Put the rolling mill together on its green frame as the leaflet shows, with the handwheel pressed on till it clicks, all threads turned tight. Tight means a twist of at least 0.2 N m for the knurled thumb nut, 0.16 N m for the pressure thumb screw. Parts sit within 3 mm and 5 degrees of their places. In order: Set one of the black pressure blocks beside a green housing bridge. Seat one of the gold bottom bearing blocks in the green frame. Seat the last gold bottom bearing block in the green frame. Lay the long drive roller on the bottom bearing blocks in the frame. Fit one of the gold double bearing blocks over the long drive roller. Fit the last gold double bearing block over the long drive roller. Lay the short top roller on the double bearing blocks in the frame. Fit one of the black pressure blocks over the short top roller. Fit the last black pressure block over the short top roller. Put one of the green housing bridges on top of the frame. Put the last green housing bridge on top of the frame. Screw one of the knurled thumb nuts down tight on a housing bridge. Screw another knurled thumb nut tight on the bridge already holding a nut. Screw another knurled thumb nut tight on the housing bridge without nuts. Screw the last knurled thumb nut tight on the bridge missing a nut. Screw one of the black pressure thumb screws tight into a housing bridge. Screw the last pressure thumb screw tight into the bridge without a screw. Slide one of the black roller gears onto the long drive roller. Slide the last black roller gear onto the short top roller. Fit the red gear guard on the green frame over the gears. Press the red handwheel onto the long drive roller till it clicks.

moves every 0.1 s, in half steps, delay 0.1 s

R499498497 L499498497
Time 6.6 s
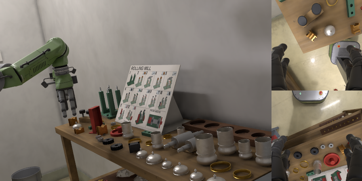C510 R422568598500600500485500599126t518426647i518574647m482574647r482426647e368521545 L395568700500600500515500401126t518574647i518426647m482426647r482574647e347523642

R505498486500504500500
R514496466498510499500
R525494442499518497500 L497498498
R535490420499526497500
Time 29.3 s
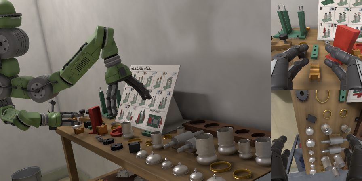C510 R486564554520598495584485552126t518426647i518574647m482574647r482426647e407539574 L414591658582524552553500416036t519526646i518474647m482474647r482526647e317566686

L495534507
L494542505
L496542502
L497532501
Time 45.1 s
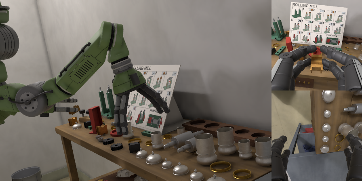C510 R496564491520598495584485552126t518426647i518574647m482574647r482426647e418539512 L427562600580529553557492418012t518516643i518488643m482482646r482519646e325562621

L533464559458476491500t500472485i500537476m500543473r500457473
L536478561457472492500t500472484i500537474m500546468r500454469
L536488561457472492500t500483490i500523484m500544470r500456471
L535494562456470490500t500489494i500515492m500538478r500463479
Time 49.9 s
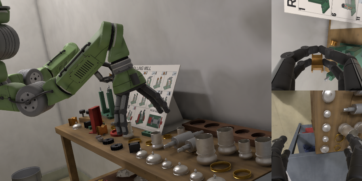C510 R497564492520598495584485552126t518426647i518574647m482574647r482426647e418539512 L461555715573566518445572457000t518509640i518497638m482484645r482519646e372534643

L483500522471464475500t500507503i500489505m500507498r500492497
L483500522471464475500t500488495i500515492m500526487r500472487
L483498522471464475500t500472485i500537476m500542473r500456473
L480498523469466474500t500473484i500537474m500545468r500453468
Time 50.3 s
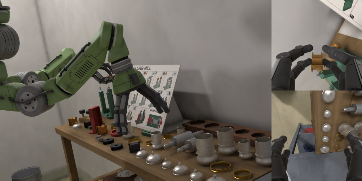C510 R496564492520598495584485552126t518426647i518574647m482574647r482426647e418539512 L458555720578557524473566430012t518515643i518488643m482483646r482519646e368536642

L479498520470466473500t500483490i500523484m500543471r500455470
L478500519471466471500t500489494i500515491m500536479r500462478
L478498519471466471500t500495498i500506497m500528486r500470485
L478500519471468471500t500502501i500498502m500520492r500478491
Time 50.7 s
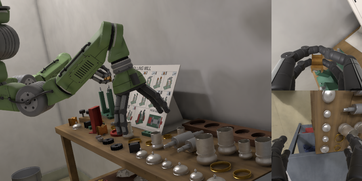C510 R496564492520598495584485552126t518426647i518574647m482574647r482426647e418539512 L454555726582548533506549413000t518508640i518498638m482484645r482518646e364539640

L478500519473470469500t500509503i500489505m500510497r500488496
L476502518472470466500t500513504i500483507m500502499r500496499
L476504518473472465500t500507503i500490505m500507498r500492498
L477506516473474465500t500488495i500515492m500527487r500473487
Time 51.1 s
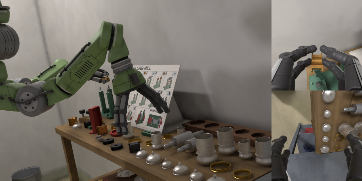C510 R496564492520598495584485552126t518426647i518574647m482574647r482426647e418539512 L450555730583537542535525410012t518516643i518489643m482482646r482519646e361542636

L482510512478480473500t500472485i500536476m500542473r500457473
L488518507487488484500t500472484i500536473m500546468r500454468
L493528503494494491500t500483490i500523484m500544471r500456471
L497538501t500489495i500515492m500537479r500463479
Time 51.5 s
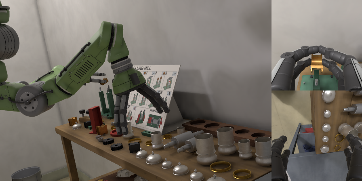C510 R496564492520598495584485552126t518426647i518574647m482574647r482426647e418539512 L446557733582528549551502414000t518507640i518498637m482483645r482518645e359545634

L498538499t500496497i500507497m500529485r500470485
L498532499t500502501i500498502m500520492r500479492
L497518498t500509503i500490505m500511496r500489496
L497506498t500513505i500482507m500503500r500497500
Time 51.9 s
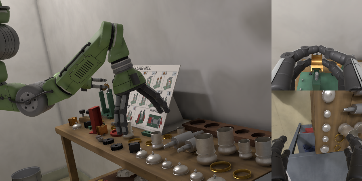C510 R497564492520598495584485552126t518426647i518574647m482574647r482426647e418539512 L446565734582527550552500414000t518509641i518497639m482483646r482518646e359548634

Lt500507503i500490504m500507498r500492498
Lt500488495i500515492m500527487r500473487
Lt500472485i500536476m500543473r500457473
Lt500472484i500536474m500546468r500454468
